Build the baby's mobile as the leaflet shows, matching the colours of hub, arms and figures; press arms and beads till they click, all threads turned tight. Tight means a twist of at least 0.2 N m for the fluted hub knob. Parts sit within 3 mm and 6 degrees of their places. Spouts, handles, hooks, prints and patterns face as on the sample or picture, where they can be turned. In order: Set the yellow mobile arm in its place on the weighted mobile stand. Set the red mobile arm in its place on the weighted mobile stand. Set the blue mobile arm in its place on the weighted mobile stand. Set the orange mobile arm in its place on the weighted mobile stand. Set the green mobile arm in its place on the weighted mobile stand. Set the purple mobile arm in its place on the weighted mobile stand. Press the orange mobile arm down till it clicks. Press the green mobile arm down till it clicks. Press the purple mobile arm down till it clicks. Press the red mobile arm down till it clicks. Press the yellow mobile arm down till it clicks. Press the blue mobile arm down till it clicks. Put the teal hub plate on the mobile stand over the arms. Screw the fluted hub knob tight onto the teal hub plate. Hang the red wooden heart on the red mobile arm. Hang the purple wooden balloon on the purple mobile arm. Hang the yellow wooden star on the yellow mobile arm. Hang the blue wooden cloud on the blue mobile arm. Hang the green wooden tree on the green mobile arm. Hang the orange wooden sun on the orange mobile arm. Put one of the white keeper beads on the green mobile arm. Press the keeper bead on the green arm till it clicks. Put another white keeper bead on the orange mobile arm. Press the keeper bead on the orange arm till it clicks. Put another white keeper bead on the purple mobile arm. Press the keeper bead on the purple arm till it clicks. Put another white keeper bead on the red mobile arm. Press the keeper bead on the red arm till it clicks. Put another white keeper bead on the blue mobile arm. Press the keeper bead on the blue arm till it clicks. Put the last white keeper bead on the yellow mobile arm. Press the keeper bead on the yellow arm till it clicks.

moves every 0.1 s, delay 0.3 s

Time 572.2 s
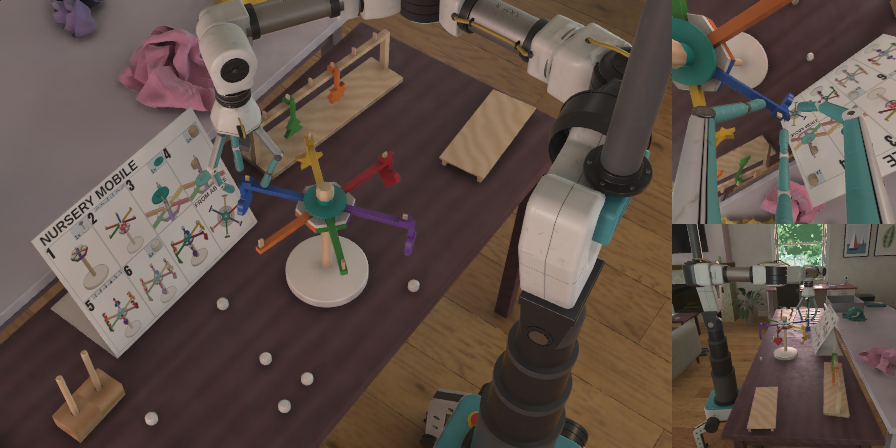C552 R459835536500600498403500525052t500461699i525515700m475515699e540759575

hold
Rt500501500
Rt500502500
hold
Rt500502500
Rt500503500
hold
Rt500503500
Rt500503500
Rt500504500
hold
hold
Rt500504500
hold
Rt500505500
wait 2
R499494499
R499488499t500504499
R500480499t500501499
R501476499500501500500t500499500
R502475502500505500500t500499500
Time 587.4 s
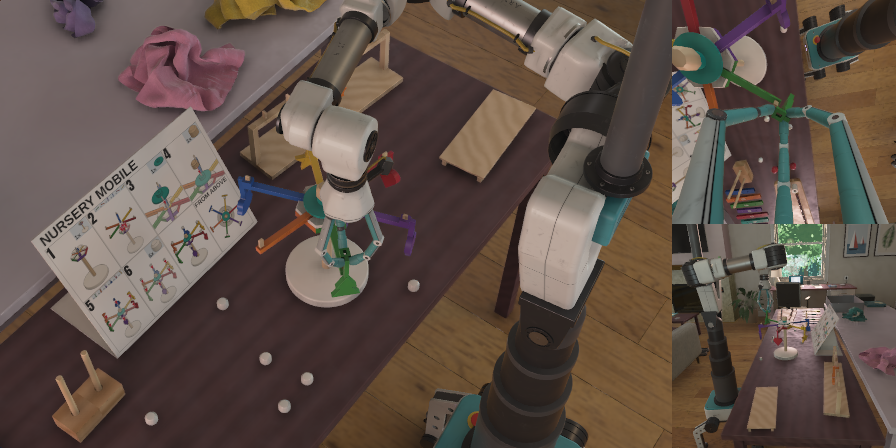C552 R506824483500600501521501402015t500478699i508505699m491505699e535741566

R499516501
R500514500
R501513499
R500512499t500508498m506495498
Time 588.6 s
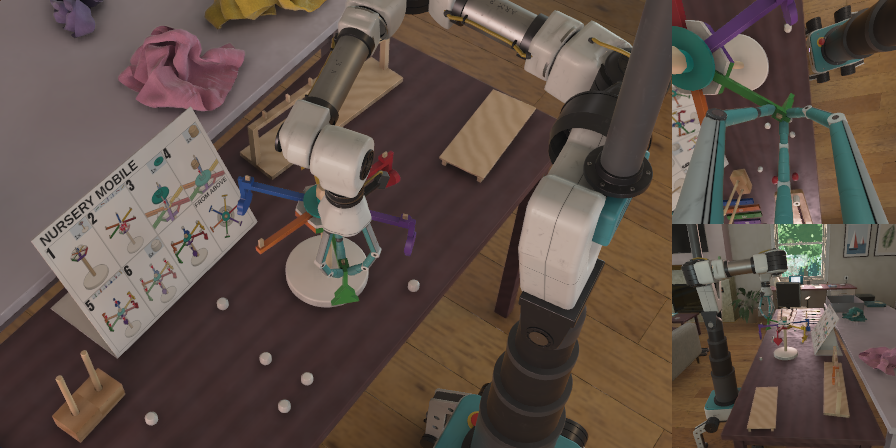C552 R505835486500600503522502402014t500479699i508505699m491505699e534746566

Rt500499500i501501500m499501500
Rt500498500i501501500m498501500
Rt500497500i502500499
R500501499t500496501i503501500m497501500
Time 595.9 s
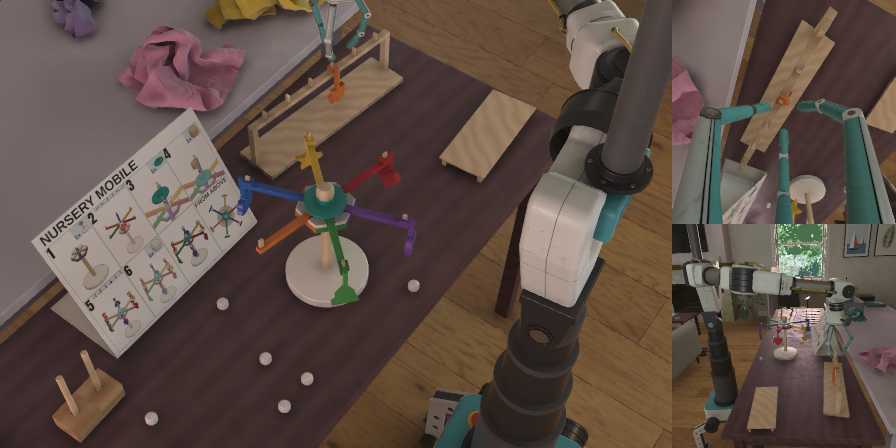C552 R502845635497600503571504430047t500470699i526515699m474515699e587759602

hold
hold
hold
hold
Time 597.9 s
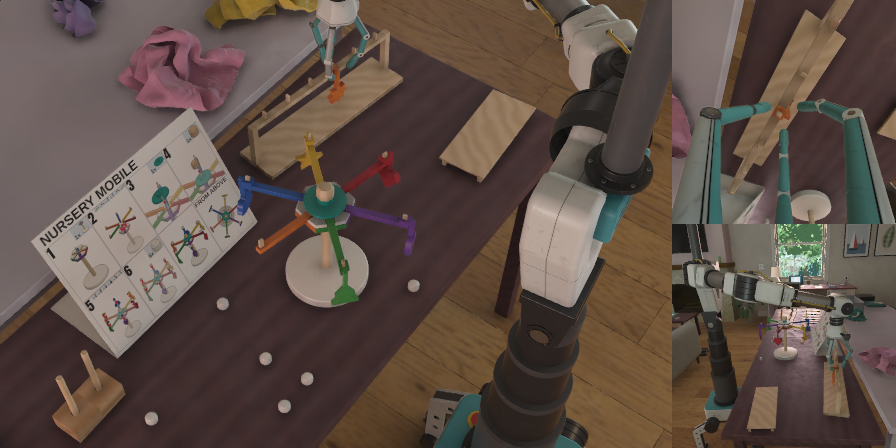C552 R502860636497600503571504429047t500470699i526515699m474515699e585765601

Rt500505500i496498500m504498500
Rt500505500i496498500
Rt500505500i496498500m504498500
Rt500505500i496498500m504498500
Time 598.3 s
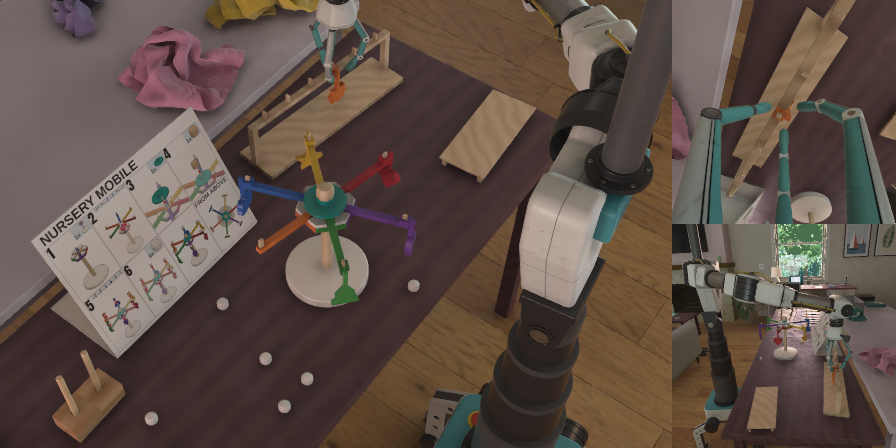C552 R502862636497600503571504429044t500472699i525514699m475514699e584766601

Rt500505500i496498500
Rt500499500i496498500m504498500
Rt500499500i496498500m503498500
Ri496498500m503498500
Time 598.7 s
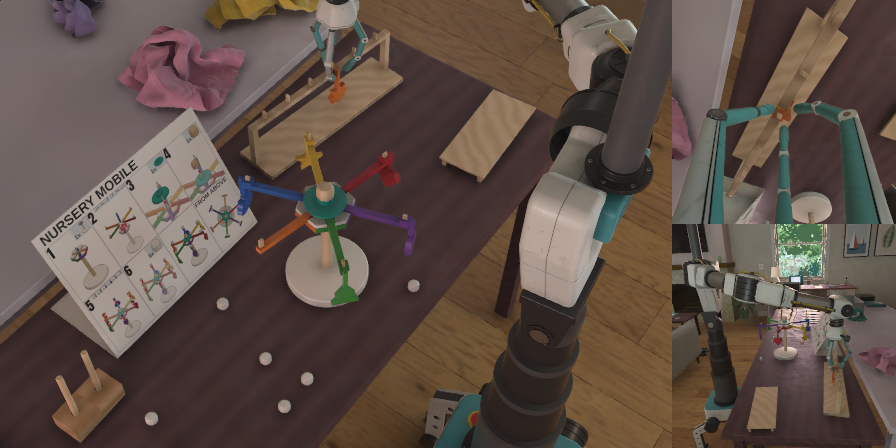C552 R502862636497600503571504429032t500478700i520511699m480511699e584766601

Ri496498500m503498500
Ri496498500m503498500
Ri496497500m503498500
Ri496497500m503498501
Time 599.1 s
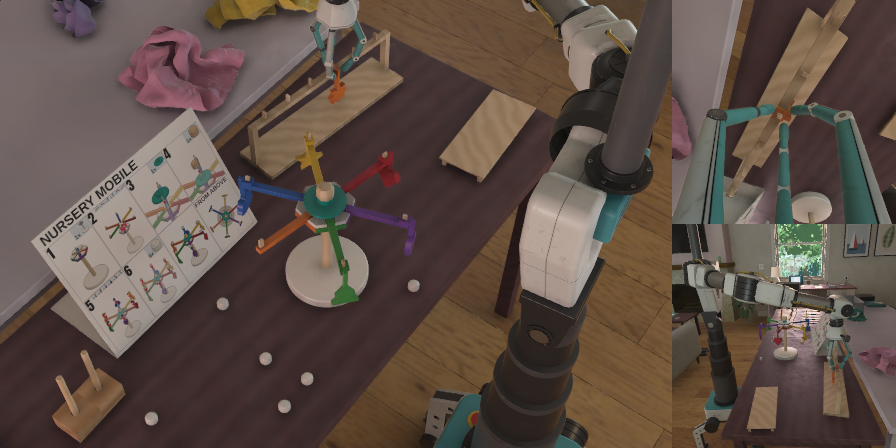C552 R502862636497600503571504429027t500477700i515509699m484509699e584766601

Ri496497500m503498501
Rm504498500
Rt500502499i498499499m502499499
Rt500507498i494496497m506497497
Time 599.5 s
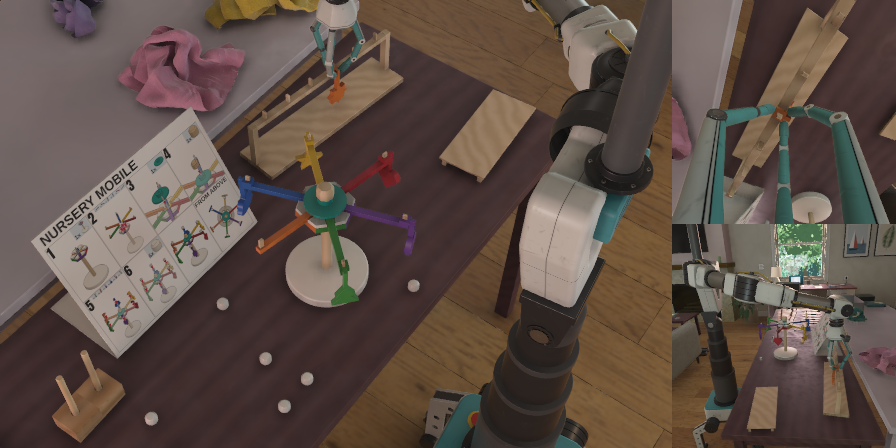C552 R502862636497600503571504429020t500477700i510506700m488507700e584766601

Rt500508498i493495497m507496497
Ri492495497
Rt500508498i491494496m507495497
Rm507494497
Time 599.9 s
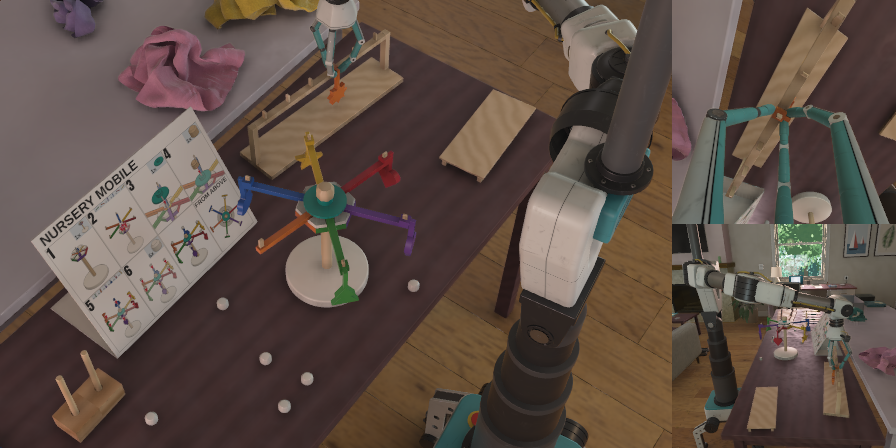C552 R502862636497600503571504429016t500478699i509506699m490506699e584766601

Ri491493496
Rm508494497
Rt500508498
hold
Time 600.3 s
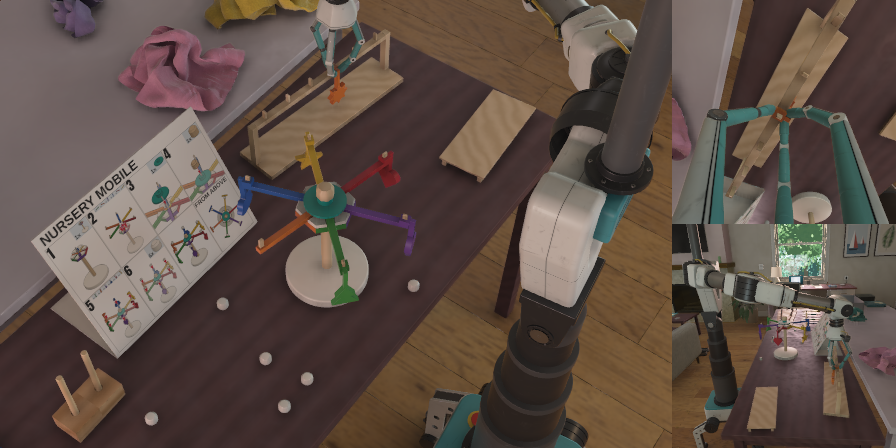C552 R502862636497600503571504429015t500479699i508506699m491506699e584766601

R501494498t500509497i491493496
R501487498
R501480497i490492496m509493497e503490501
R502475496t500509498m509493496
R507470492
R513465486t500510498
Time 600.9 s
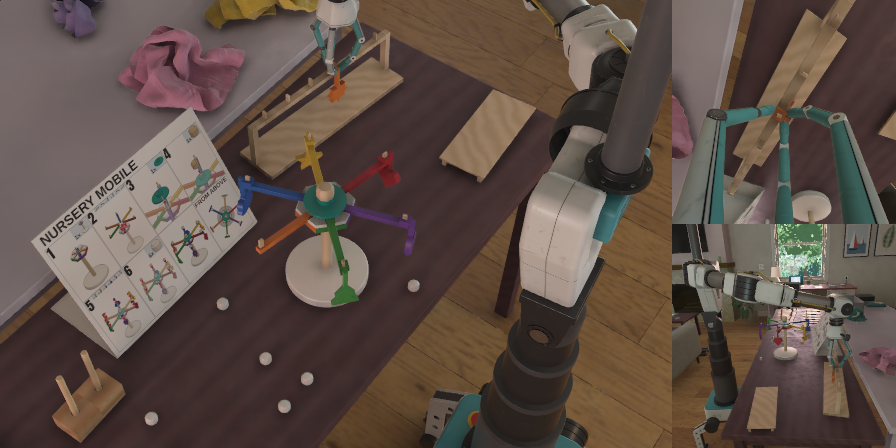C552 R502860636497600503571504429014t500479699i508505699m491506699e585765601

R517457482500502500500
R516447480500506500500
R512441476499515500500
R509442468498526500500
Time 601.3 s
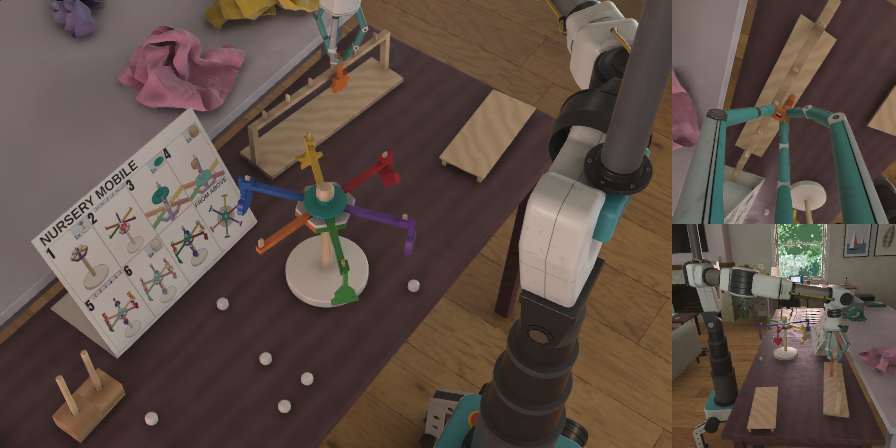C552 R504850633497600503571504429014t500479699i508505699m491505699e589760602

R508447461498536500500t500511497i489491495m509493496
R508451456498542500500m510492496
R509453455498544499500e509480499
R509453455498544499500
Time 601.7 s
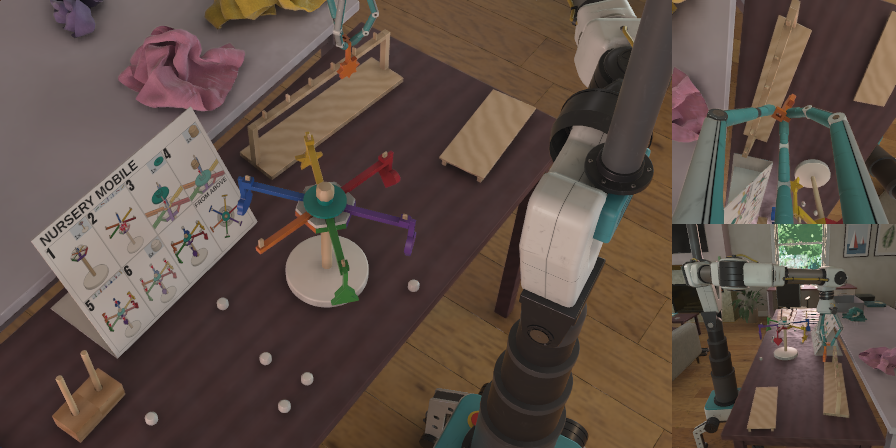C552 R508834626497600503559504420014t500479699i508505699m491505699e597752604

R508454455497544499500
R508453455498545500500
R508454455498545500500
R508453455498545499500
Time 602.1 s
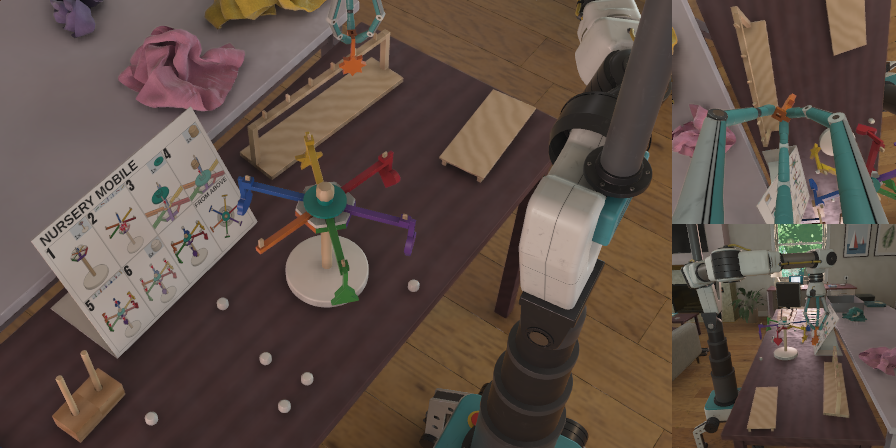C552 R511816610498600503508503400014t500479699i508505699m491505699e601746604

R508456457498542499500
R507460461498539499500
R506467468499532499500
R505475476499524499500
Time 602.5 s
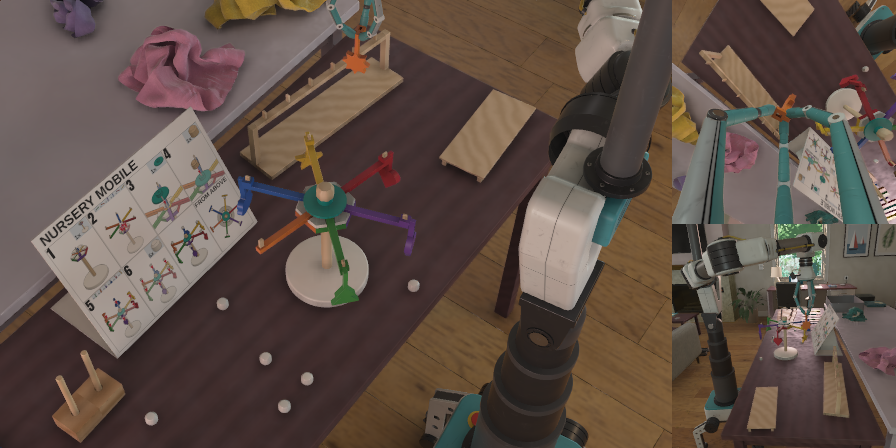C552 R513800595499600501457501410014t500479699i508505699m491505699e602740603

R503484484499515499500
hold
R501496496
Ri490490495m509492496
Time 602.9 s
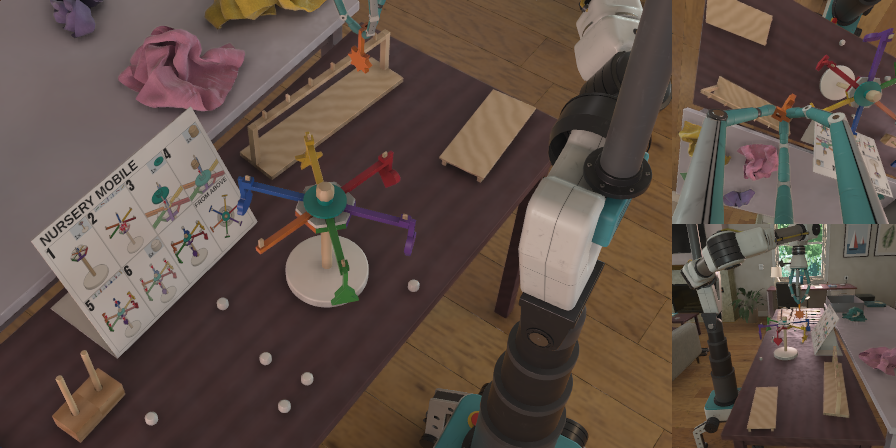C552 R515790585500600500428500431014t500479699i508505699m491505699e600735602

hold
hold
B500501500
B500507500
B501516500
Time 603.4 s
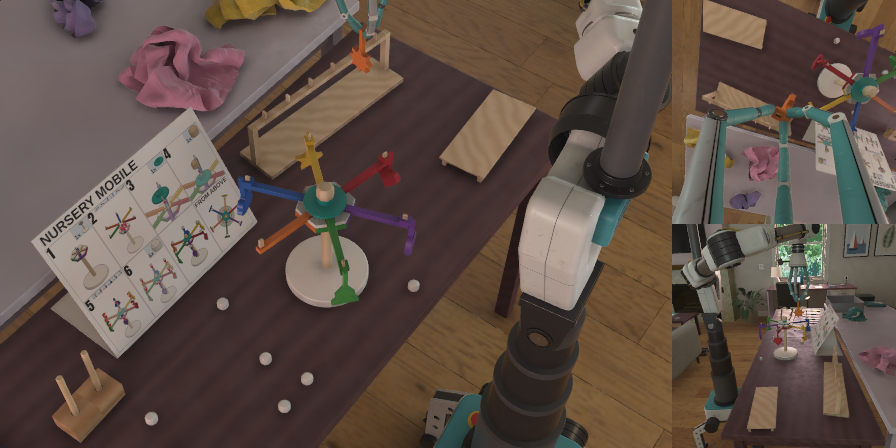C552 R515789584500600500425500434014t500479699i508505699m491505699e600734601

B501526499
R497497493501500500500 B502534499
B502542500
B502548500
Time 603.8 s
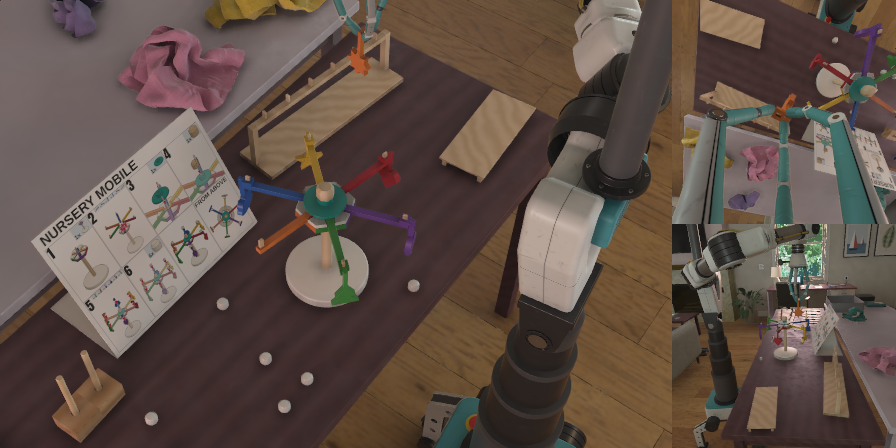C552 R515789583500600499425499434014t500479699i508505699m491505699e598734599

R499499497 B502554499
B503559499
B503563499
B503566499
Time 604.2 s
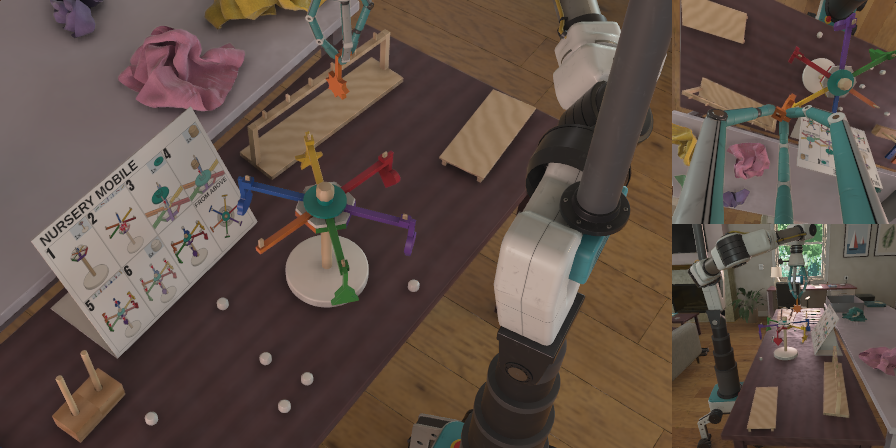C552 R503789564500600500425500434014t500479699i508505699m491505699e588733584

B503569499
B503571499
B503571499
B504570499
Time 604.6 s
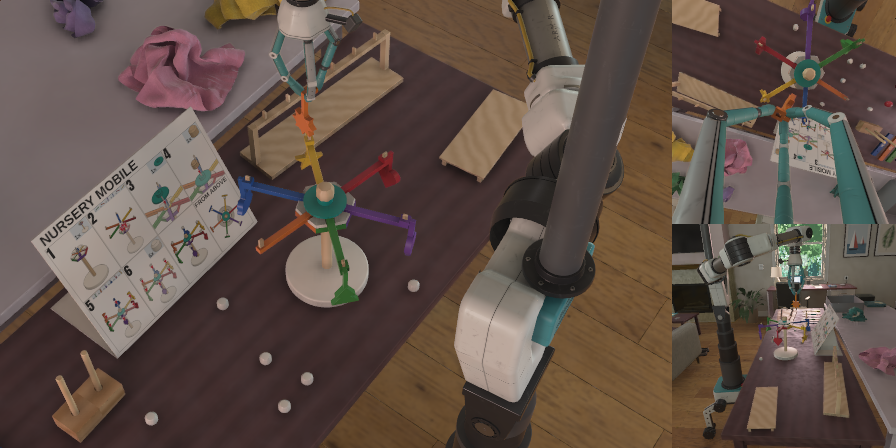C552 R488789541500600500425500434014t500479699i508505699m491505699e574734562

B504568499
B503565499
Rt500512496m508492496 B502561499
B502556499
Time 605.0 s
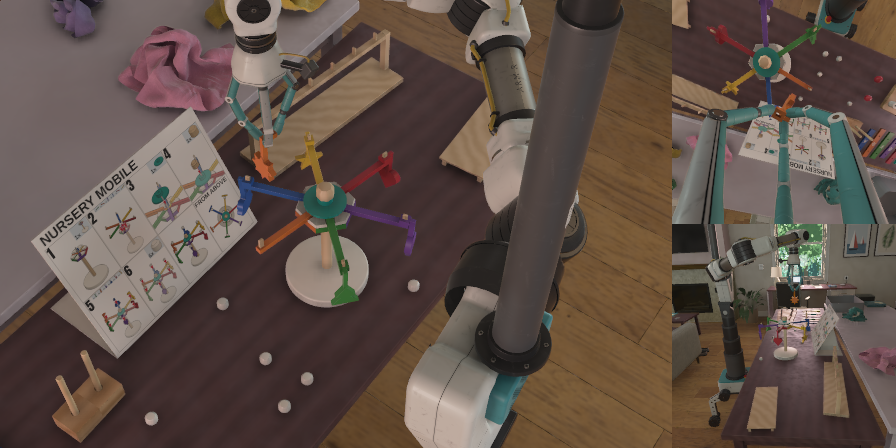C552 R471789516500600500425500434014t500479699i508505699m491505699e558734536

B502550499
B502543499
B502536500
B502528500
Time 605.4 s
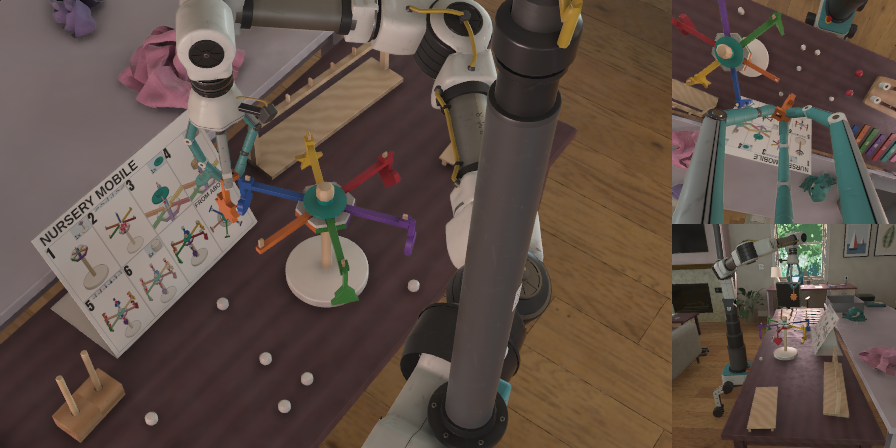C552 R459789497500600500424500435014t500479699i508505699m491505699e544734514

B501520500
B500511500
hold
hold
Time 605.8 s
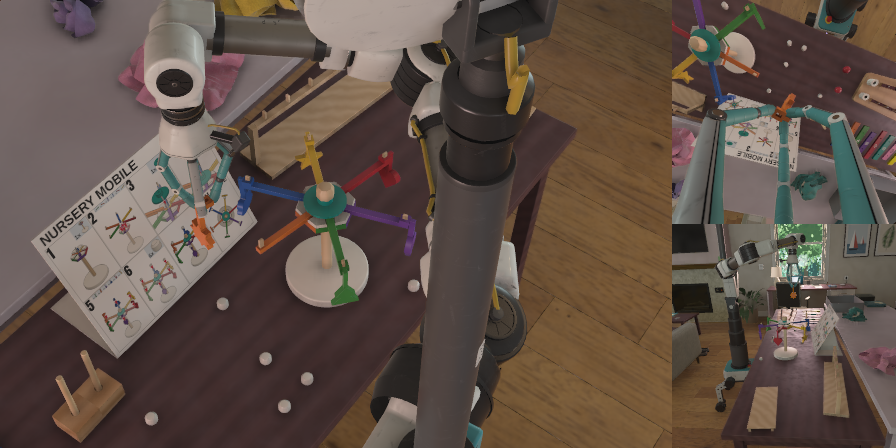C552 R449789483500600500424500435014t500479699i508505699m491505699e536734501

hold
hold
hold
hold
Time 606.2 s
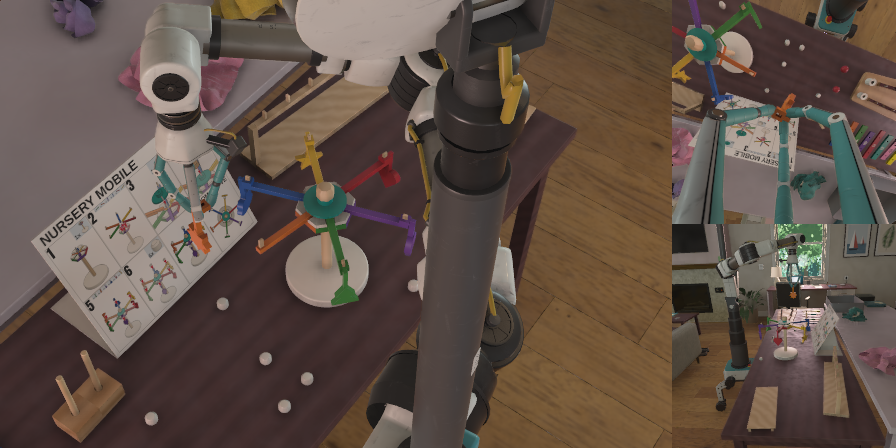C552 R449789482500600500424500435014t500479699i508505699m491505699e535734498

hold
hold
hold
hold
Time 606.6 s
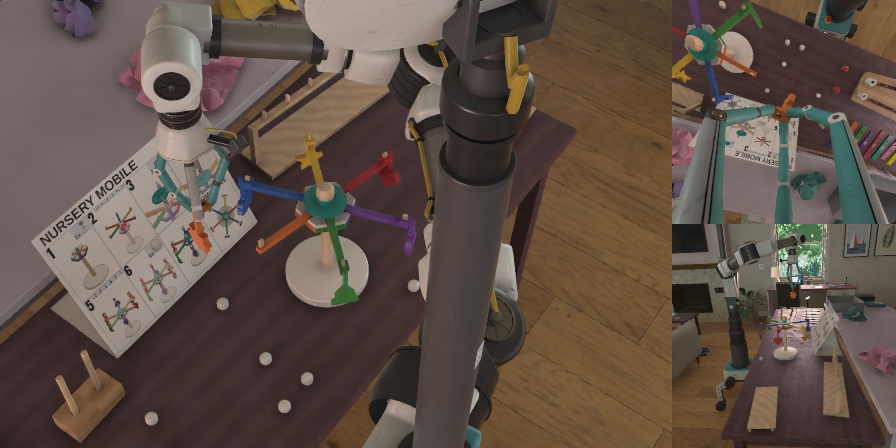C552 R449789482500600500424500435014t500479699i508505699m491505699e534734498

R503505500
R505512503
R510523507i491489495m507492496
R513531510
R517541513
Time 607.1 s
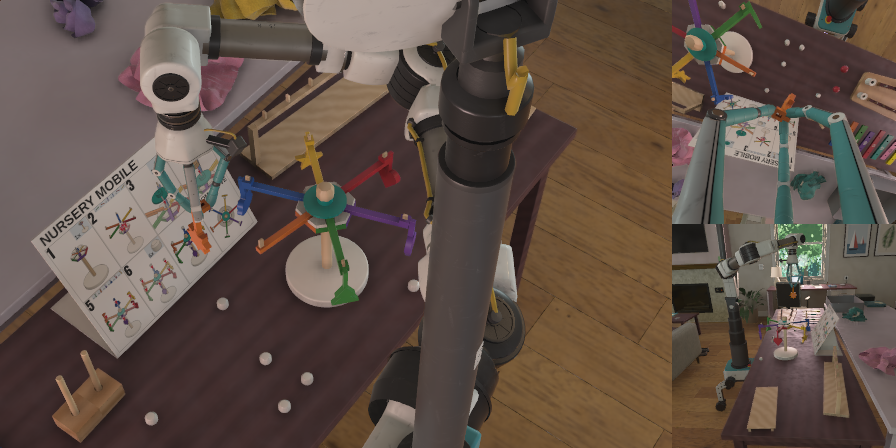C552 R449789481500600500424500435014t500479699i508505699m491505699e534734498

R520548515501499500500
R522552518
R524550520
R524543519
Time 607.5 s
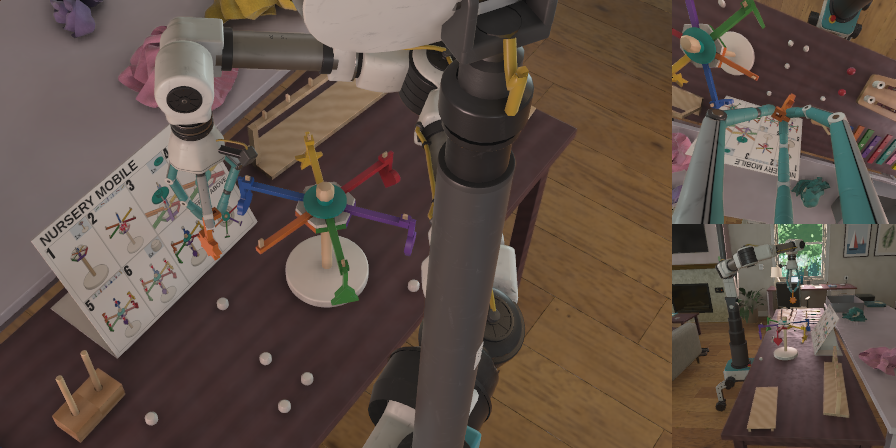C552 R452797484500600500424500435014t500479699i508504699m491504699e539739500

R523534518
R518524514
R513515509
R507508505
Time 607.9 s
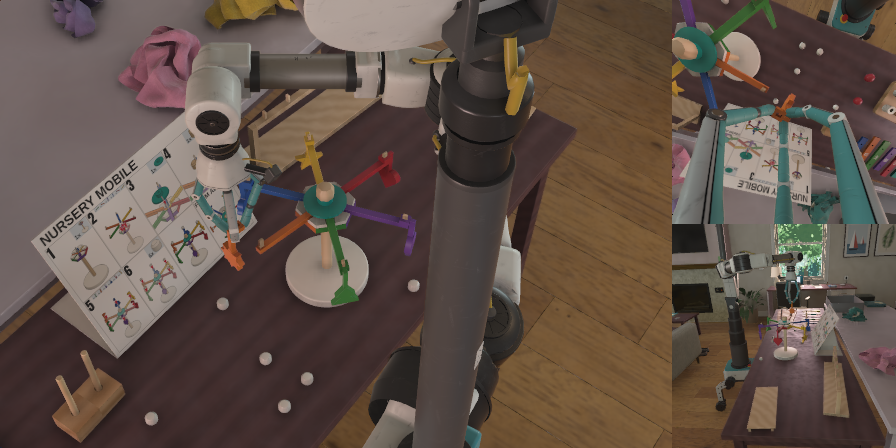C552 R459814491500600500425501434014t500479699i508504699m491504699e548747501

hold
hold
hold
Rm506492497
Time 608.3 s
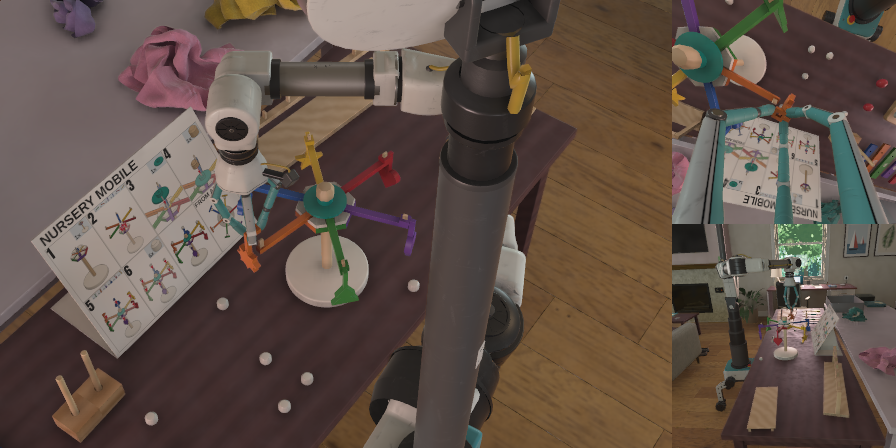C552 R465823496500600500425500434014t500479699i508504699m491504699e554750501

hold
hold
hold
hold
hold
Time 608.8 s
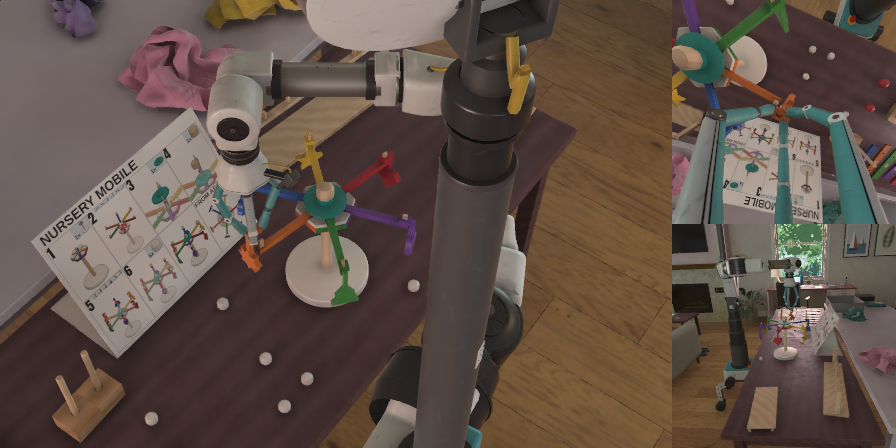C552 R466824496500600501425501434014t500478699i508504699m491504699e554750501

hold
R503506499501499499500e502500500
R505513501502499499500e504502500
R506518501502499499500e504502499
R505519502502499499500
R503517500
R502514500
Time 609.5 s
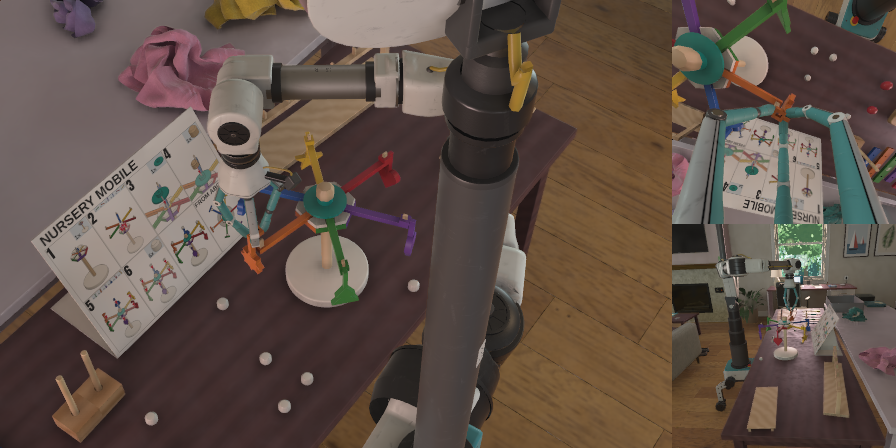C552 R467826497501600502425502433014t500478699i508504699m491504699e554750501

R501512498
R501512498
hold
hold
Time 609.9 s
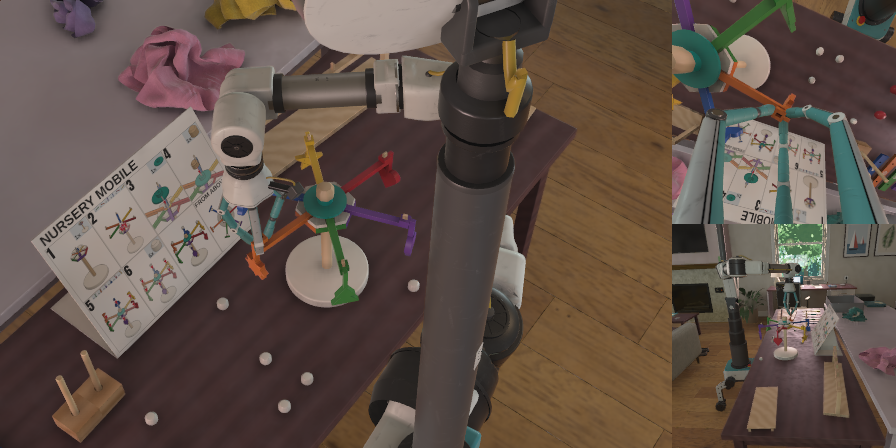C552 R468832498502600503426503433014t500478699i508504699m491504699e554751501

hold
hold
Rt500506498i496495498m503497499
Rt500501500i500500501m501500500
Rt500499500i501500500m499500500
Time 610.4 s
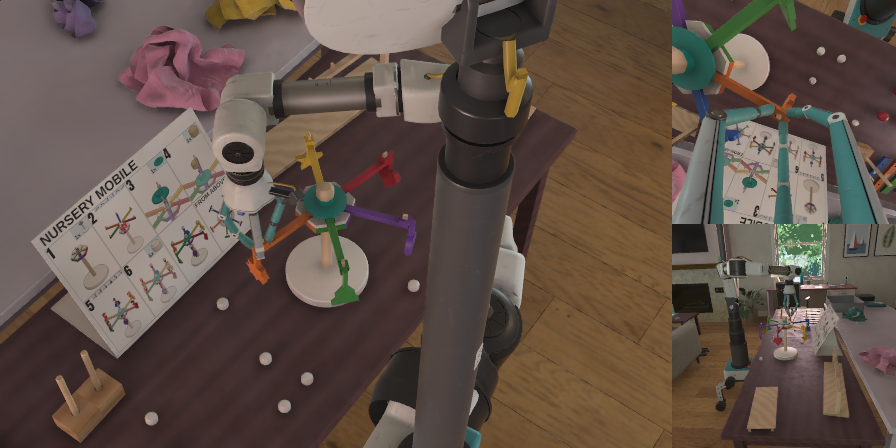C552 R468835498502600503426504433014t500478699i508504699m491504699e554752501

Rt500498500i501500500m499500500
Rt500498500i502500499m498501499
Rt500497500i503501500m498501500
Rt500490500i512507500m488507500
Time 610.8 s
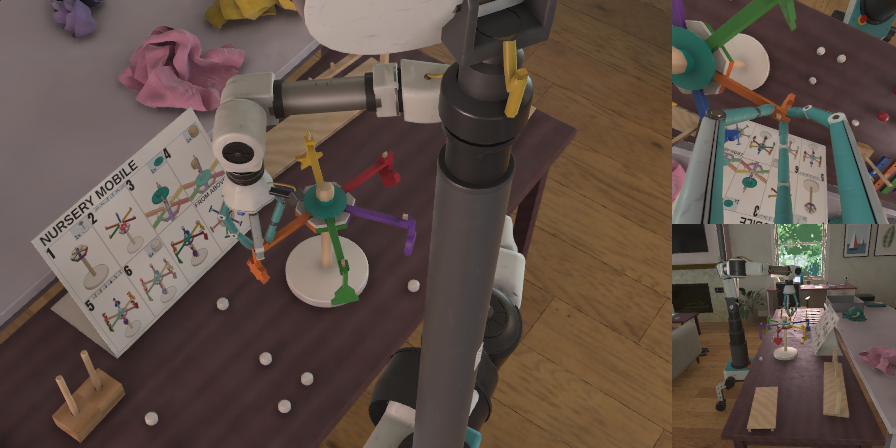C552 R468835498502600503426503433017t500477699i509505699m489505699e554752501

Rt500487501i515509501m487508501
Rt500491500m489507500
Rt500499500
hold
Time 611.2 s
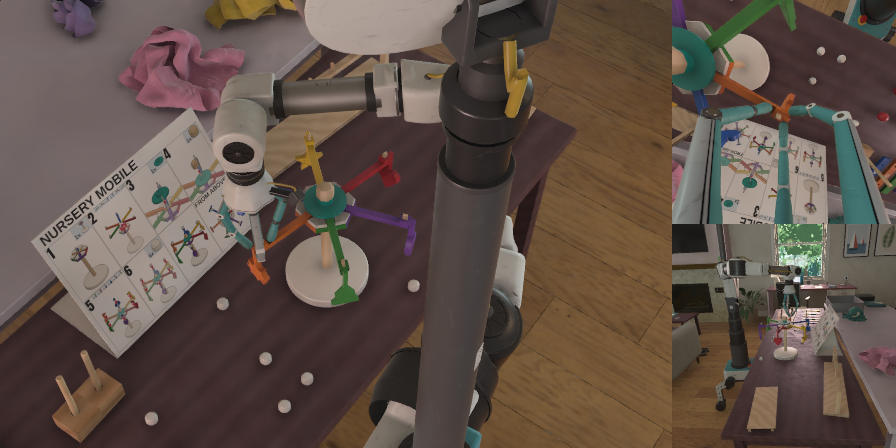C552 R468835498502600503426504433034t500469699i516509699m482509699e554752501

Rt500503500
Rt500503500
Rt500504500
hold
hold
